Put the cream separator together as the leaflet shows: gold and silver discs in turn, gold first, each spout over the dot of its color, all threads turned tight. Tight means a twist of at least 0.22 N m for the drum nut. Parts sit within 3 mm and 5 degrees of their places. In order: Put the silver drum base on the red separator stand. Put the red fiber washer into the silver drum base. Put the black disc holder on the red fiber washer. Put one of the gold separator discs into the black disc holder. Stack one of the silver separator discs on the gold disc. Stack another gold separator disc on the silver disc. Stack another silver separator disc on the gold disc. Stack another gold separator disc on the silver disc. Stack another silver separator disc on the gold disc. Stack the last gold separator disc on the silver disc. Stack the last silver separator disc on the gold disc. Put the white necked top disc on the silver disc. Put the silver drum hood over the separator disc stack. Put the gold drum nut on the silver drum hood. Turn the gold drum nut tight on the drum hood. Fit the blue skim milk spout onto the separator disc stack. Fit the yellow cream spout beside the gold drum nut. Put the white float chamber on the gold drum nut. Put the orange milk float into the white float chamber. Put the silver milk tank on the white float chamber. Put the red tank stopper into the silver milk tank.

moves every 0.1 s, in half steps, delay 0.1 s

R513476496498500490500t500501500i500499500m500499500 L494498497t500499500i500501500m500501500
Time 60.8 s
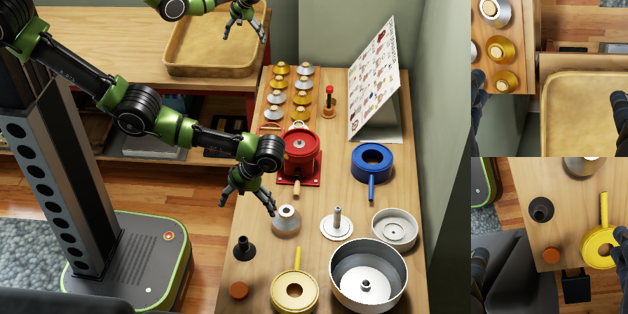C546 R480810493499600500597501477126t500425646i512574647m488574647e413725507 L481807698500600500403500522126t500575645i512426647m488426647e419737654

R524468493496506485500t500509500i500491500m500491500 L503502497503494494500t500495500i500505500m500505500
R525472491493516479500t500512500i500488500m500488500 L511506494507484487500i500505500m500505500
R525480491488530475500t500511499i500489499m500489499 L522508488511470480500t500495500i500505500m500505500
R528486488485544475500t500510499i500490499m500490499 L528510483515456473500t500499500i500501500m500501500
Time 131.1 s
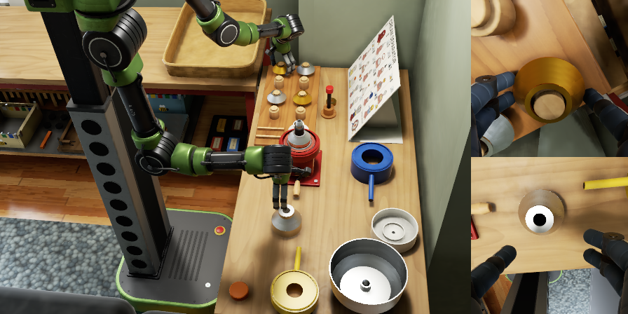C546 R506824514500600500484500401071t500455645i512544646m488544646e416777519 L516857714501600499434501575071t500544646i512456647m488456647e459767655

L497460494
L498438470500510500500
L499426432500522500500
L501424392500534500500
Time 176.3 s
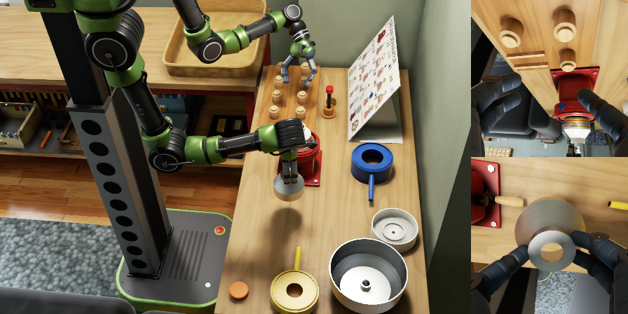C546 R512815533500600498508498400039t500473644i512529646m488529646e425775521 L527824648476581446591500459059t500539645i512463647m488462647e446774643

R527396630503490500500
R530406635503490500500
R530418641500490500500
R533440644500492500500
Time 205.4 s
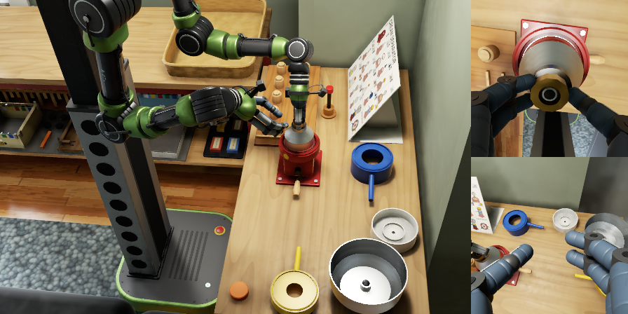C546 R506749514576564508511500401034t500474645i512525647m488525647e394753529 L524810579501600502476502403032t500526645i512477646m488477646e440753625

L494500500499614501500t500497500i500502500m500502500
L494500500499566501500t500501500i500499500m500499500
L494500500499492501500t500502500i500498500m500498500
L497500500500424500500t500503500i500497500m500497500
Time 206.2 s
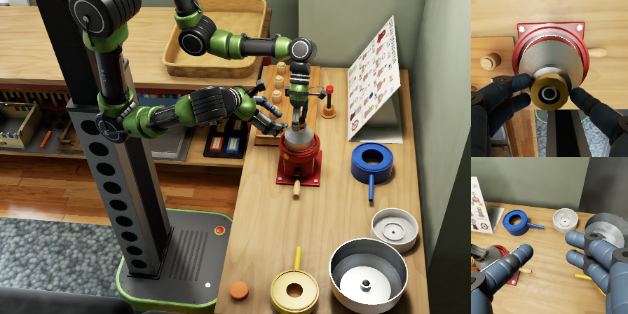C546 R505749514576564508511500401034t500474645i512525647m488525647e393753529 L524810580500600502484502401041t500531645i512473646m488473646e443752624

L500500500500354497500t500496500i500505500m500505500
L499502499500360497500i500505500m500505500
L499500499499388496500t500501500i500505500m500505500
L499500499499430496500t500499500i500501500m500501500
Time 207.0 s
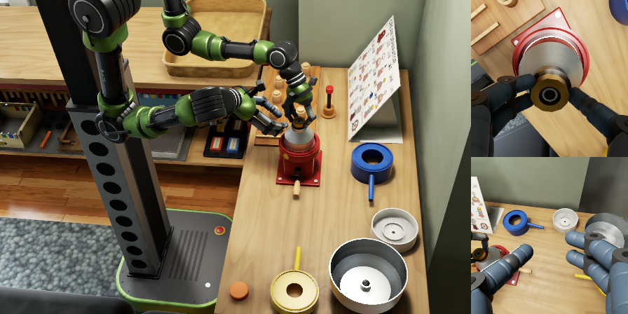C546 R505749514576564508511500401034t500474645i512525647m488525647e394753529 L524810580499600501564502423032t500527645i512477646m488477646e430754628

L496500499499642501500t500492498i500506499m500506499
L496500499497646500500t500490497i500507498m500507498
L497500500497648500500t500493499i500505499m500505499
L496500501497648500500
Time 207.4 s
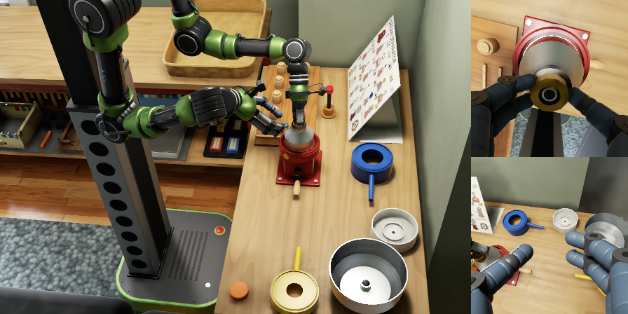C546 R506749514576564508511500401034t500474645i512525647m488525647e394753529 L524810579500600502487502401031t500526645i512477646m488477646e439753626

L494500500499634501500t500496499i500503499m500503499
L494500500500592503500t500499500i500501500m500501500
L494500500500532503500t500501500i500499500m500499500
L497500500500456500500t500502500i500498500m500498500
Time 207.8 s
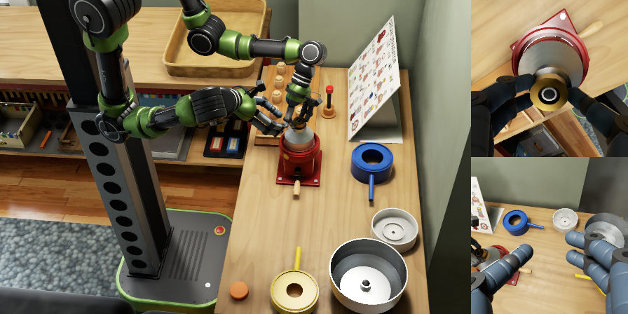C546 R506749514576564508510500401034t500474645i512525647m488525647e393753529 L524810579501600501426502433033t500527645i512476646m488477646e450750621

L497500500500398500500t500504500i500497500m500497500
L496500501500364500500t500504500i500496500m500496500
L497500500500354500500
L499500501499352499500t500501500i500496500m500496500
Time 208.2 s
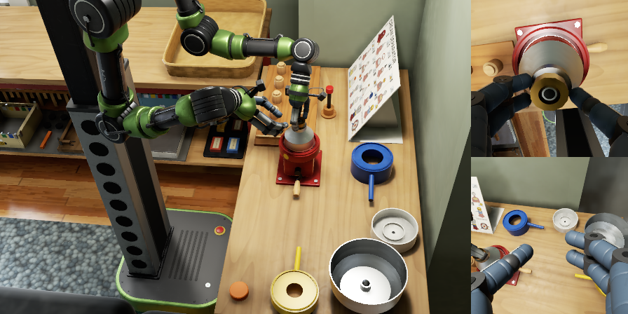C546 R505749514576564508511500401034t500474645i512525647m488525647e393753529 L524810580500600502474502404041t500531645i512473646m488473646e444752624

L500502500499354499500t500495500i500505500m500505500
L500502500500358497500t500495500i500505500m500505500
L500500500499370496500t500495500
L499500499499410496500t500499500i500501500m500501500
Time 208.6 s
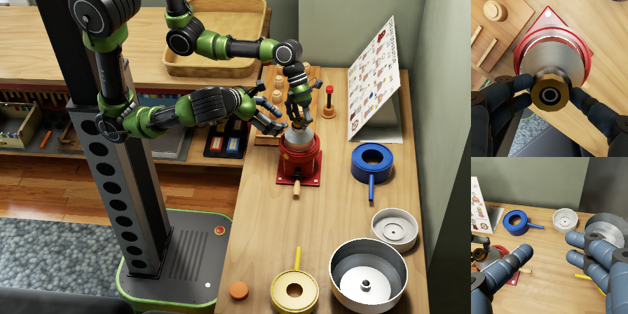C546 R505749514576564508510500401034t500474645i512525647m488525647e394753529 L524810580498600502556503417036t500528645i512475647m488475647e433754627

L497500497499452496500t500496499i500502499m500503499
Lt500492498i500505499m500506499
L497500500t500491497i500506498m500507498
Lt500491498i500508498m500508498
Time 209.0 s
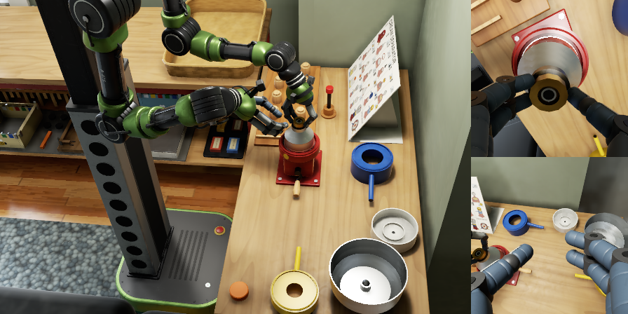C546 R505749514576564508511500401034t500474645i512525647m488525647e394753529 L524810579499600501578501438033t500526645i512476646m488476646e429754628

hold
Lm500508498
hold
Li500508498
Lt500491497
Lm500509498
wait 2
L496498501500544500500
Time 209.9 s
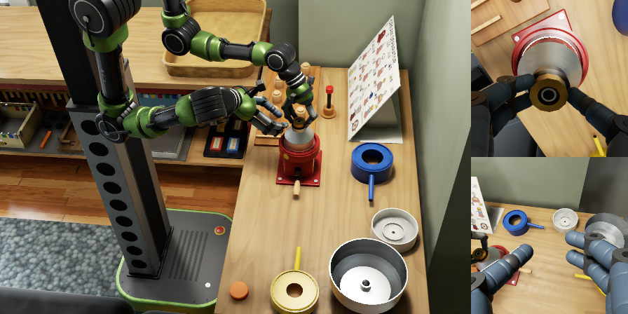C546 R505749514576564508511500401034t500474645i512525647m488525647e394753529 L524810579499600501578501437032t500525645i512477646m488477646e429754629

L494500500500588500500
L497500500499626501500
L497500500499640501500
L497500500497646500500
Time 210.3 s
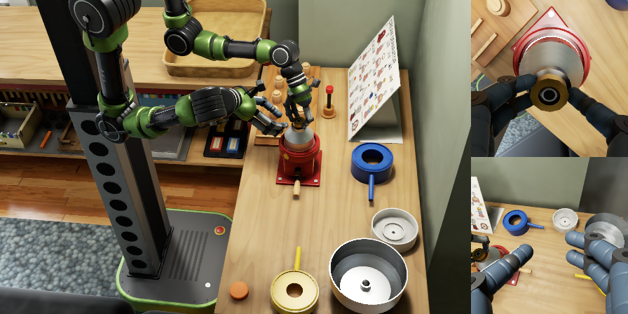C546 R505749514576564508511500401034t500474645i512525647m488525647e394753529 L524810580499600502548503412032t500526645i512477646m488477646e432754628

L496500499497648500500
L496500499497648500500
L494500500499646501500t500491498i500506498m500507498
L494498500499610501500t500496499i500503499m500503499
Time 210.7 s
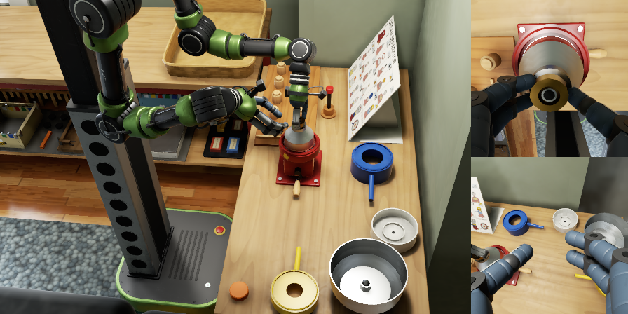C546 R506749514576564508510500401034t500474645i512525647m488525647e393753529 L524810579501600502464502407031t500526645i512477646m488477647e444752624

Lt500501500i500499500m500499500
L496498501500484500500t500502500i500498500m500498500
L497500500500418500500t500503500i500498500m500497500
L496500501500374500500t500504500i500497500m500496500
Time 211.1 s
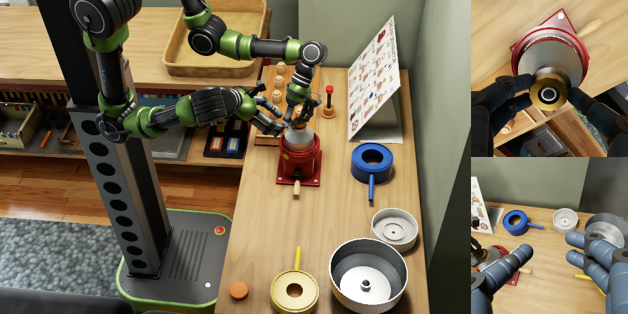C546 R506749514576564508511500401034t500474645i512525647m488525647e393753529 L524810579501600501428502431035t500527645i512475646m488475647e450750621

L497500500500356500500t500505500i500495500m500494500
L499500501500352500500t500503500
L500502500499352499500t500498501i500502500m500503500
L500502500499356499500t500490501i500505500m500505500
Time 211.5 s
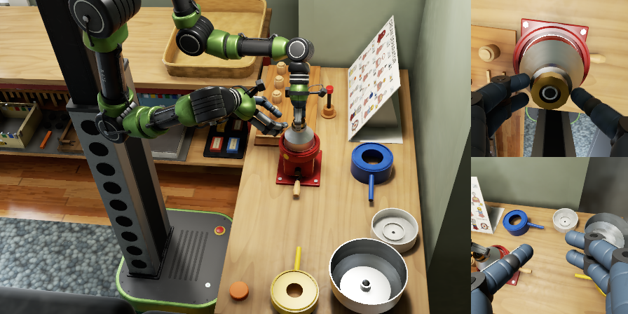C546 R505749514576564508511500401034t500474645i512525647m488525647e393753529 L524810580499600503498503400044t500532645i512471646m488470647e439753625

L499502499499362496500m500505500
L499500499499392496500t500501500i500504500m500505500
L499500499499436496500t500498499i500500501m500501500
L497500500499498499500t500493498i500503499m500503499
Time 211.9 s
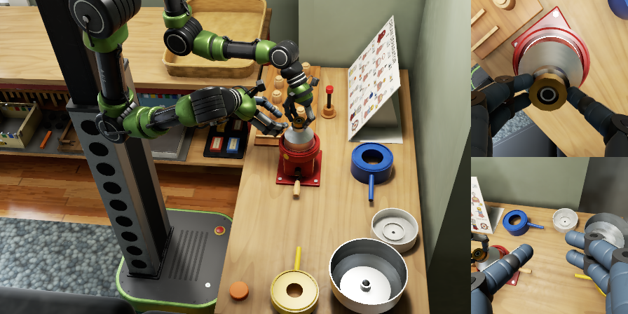C546 R505749514576564508510500401034t500474645i512525647m488525647e394753529 L524810579498600502570502429034t500526646i512475646m488475647e430754628

L496502501500560500500t500488496i500505498m500505498
L496502501500606500500t500487496i500508497m500508497
L496502499500632500500i500508498m500508498
L496500499499642499500
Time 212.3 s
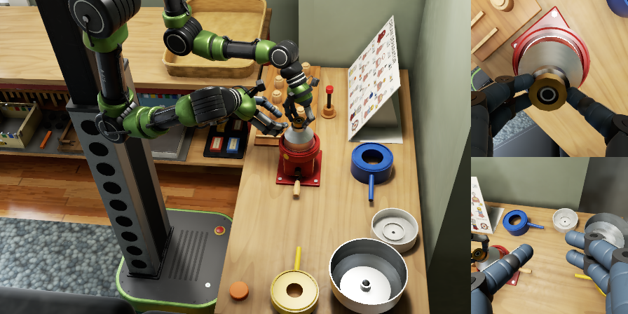C546 R505749514576564508511500401034t500474645i512525647m488525647e394753529 L524810580499600502556502417032t500524645i512475646m488476646e432754628

L496500501497648500500
L496500501497650500500
L496500501499650501500
L494500500499630504500t500494499i500505499m500505499
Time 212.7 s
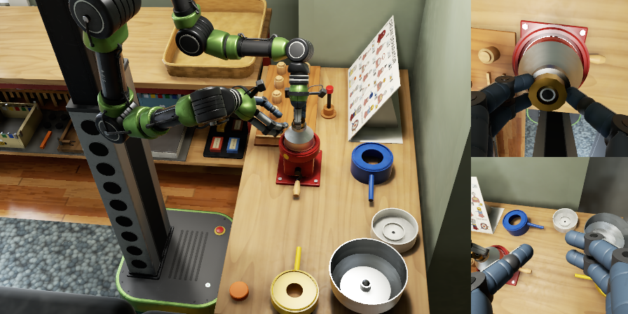C546 R505749514576564508510500401034t500474645i512525647m488525647e394753529 L524810579501600502474503403031t500524645i512475646m488476646e442753625

L494500500499586504500t500499500i500501500m500501500
L496500501500524503500t500501500i500499500m500499500
L499500501500452500500t500502500i500497500m500497500
L499500501500396500500t500503500i500496500m500496500
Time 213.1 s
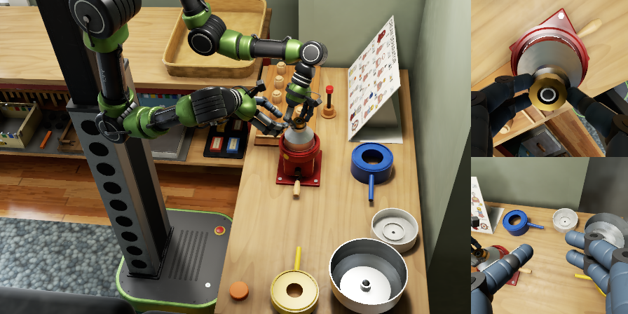C546 R506749514576564508511500401034t500474645i512525647m488525647e393753529 L524810579501600501426501432034t500526645i512475646m488475646e451750621

L499500501500364500500t500504500i500495500m500495500
L496500501500354500500t500505500i500497500
L497500500500352500500t500503500i500498500
L497500500499354499500t500495500i500505500m500505500
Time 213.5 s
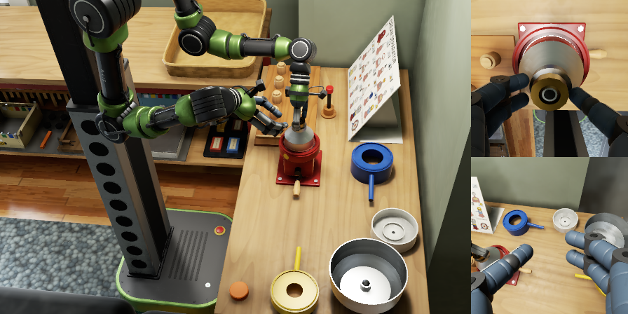C546 R505749514576564508511500401034t500474645i512525647m488525647e393753529 L524810580500600503486502401043t500530645i512470646m488470646e441753625

L499500499499358496500t500495500i500505500m500505500
L499500499499372496500t500495500m500505500
L499500499499412496500t500501500i500505500m500505500
L499502499499464499500i500505500m500505500
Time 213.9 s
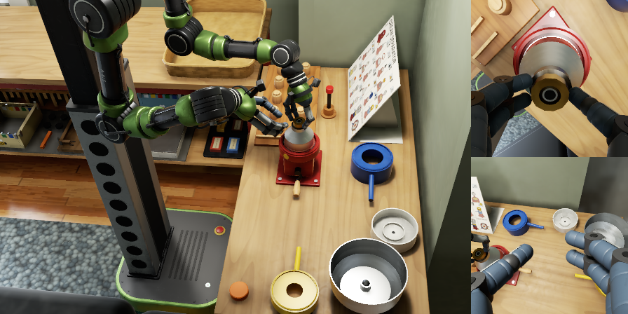C546 R505749514576564508510500401034t500474645i512525647m488525647e394753529 L524810580498600502565503424036t500528646i512474646m488474646e431754628

L497502500499532499500t500497499i500501500m500501500
L496502501500584500500t500492498i500503499m500503499
L497502500500620500500t500488497i500506498m500506498
L496500499500638500500t500488497i500507498m500507498
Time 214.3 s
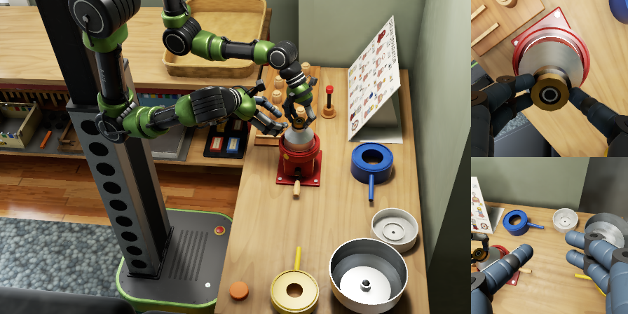C546 R505749514576564508511500401034t500474645i512525647m488525647e394753529 L524810580499600502563502422034t500527645i512476646m488477647e431754628

L496500499497646500500i500507498m500508498
L494500500497648500500
L496500501499648501500
L496500501499646501500t500491498i500506499m500507498
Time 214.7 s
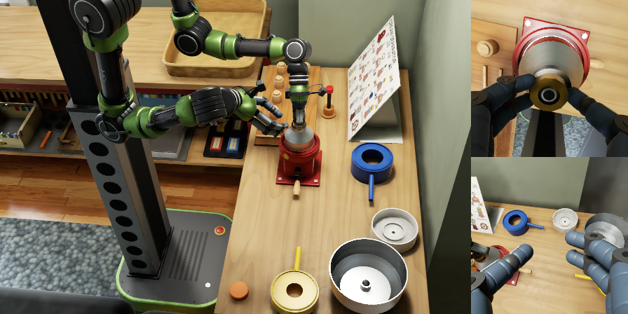C546 R506749514576564508510500401034t500474645i512525647m488525647e394753529 L524810579501600502485502401031t500525645i512477646m488477646e440753625

L494500500497610503500t500496499i500502499m500503499
Lt500501500i500499500m500499500
L497500500500484503500t500502500i500498500m500498500
L497500500500418500500t500503500i500498500m500497500
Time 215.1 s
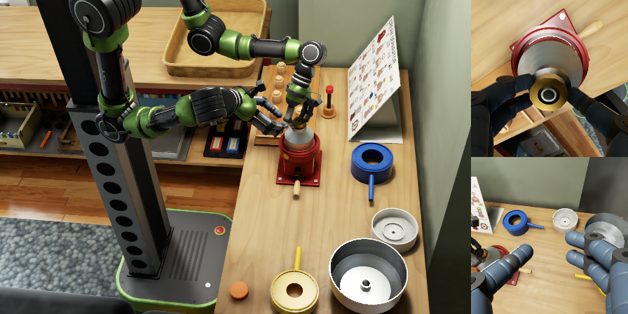C546 R506749514576564508510500401034t500474645i512525647m488525647e393753529 L524810579501600501426501433033t500526645i512476646m488476646e451750621

L497500500501374499500t500504500i500496500m500496500
L497500500500358500500t500505500i500495500m500495500
L499500501500354500500t500503500
L499500501499352499500t500498500i500502500m500503500
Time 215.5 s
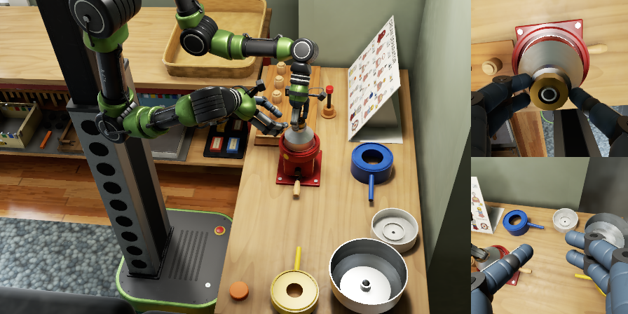C546 R505749514576564508511500401034t500474645i512525647m488525647e393753529 L524810579500600502476502403042t500530645i512472646m488472646e442753624

L500500500500356497500t500491500i500504500m500505500
L499500499499360496500t500494500i500504500
L499500499499392496500t500501500i500504500m500505500
L499500499499436496500i500504500m500505500
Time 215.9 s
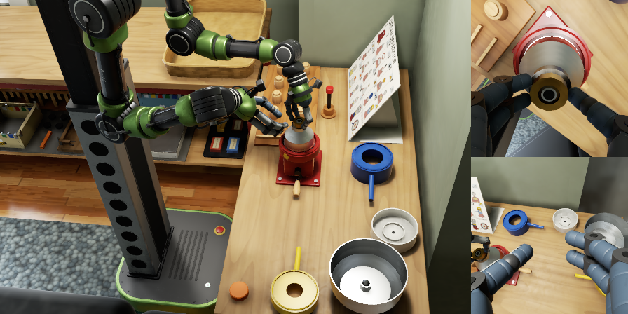C546 R505749514576564508510500401034t500474645i512525647m488525647e394753529 L524810580498600502558503418036t500527645i512474646m488474647e432754628

Lt500499500i500501500m500499500
Lt500495499i500501499m500502499
Lt500491498i500504499m500505498
Lt500489497i500507498m500508498
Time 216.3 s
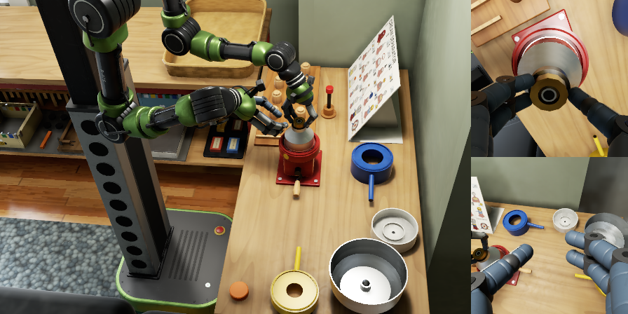C546 R505749514576564508511500401034t500474645i512525647m488525647e394753529 L524810580499600501578501438035t500527645i512476646m488475647e429754628

L496500499500510500500m500508498
L494502500500548500500i500508498m500509498
L494502500500590500500
L496502501499624501500
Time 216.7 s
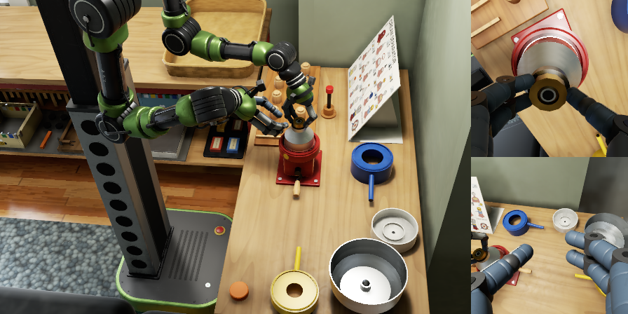C546 R506749514576564508511500401034t500474645i512525647m488525647e394753529 L524810579499600501573502431032t500525645i512476646m488476646e430754628

L497502500499640501500
L497502500499646501500
L496502499497648500500
L494500500497648500500
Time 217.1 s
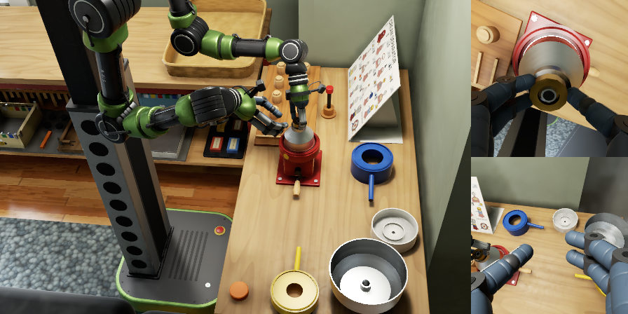C546 R505749514576564508510500401034t500474645i512525647m488525647e394753529 L524810579500600503505503400031t500525645i512477646m488477646e438753626

L493500502499644501500t500492498i500505498m500506498
L493500502499606501500t500497499i500502499m500502499
L496500501500554503500t500501500i500499500m500499500
L497500500501478501500t500502500i500498500m500498500
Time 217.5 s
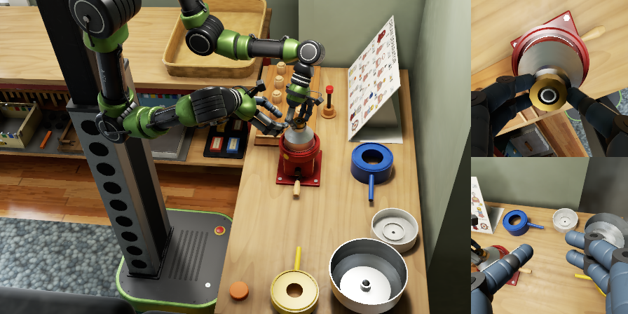C546 R506749514576564508510500401034t500474645i512525647m488525647e393753529 L524810579502600501430502428032t500525645i512476646m488476646e450751622

L499500501500412500500t500503500i500498500m500497500
L497500500500370500500t500504500i500496500m500496500
L497500500499356499500t500504500
L497500500499352499500t500502500i500497500m500496500
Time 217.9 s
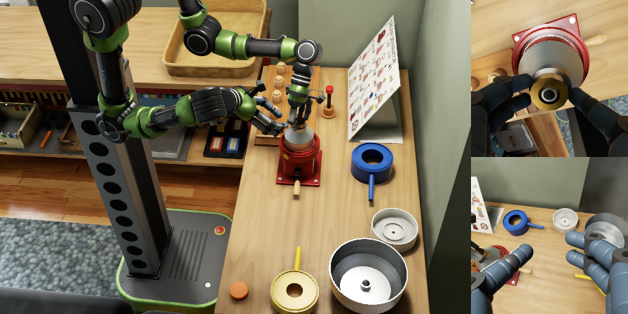C546 R505749514576564508511500401034t500474645i512525647m488525647e393753529 L524810579501600502457502410039t500529645i512473646m488473646e445752624

L499500501499354499500t500498501i500502501m500503500
L500500500499356499500t500493501i500504501m500505500
L500502500500362497500t500496500
L499502499499396496500t500501500i500505500m500505500
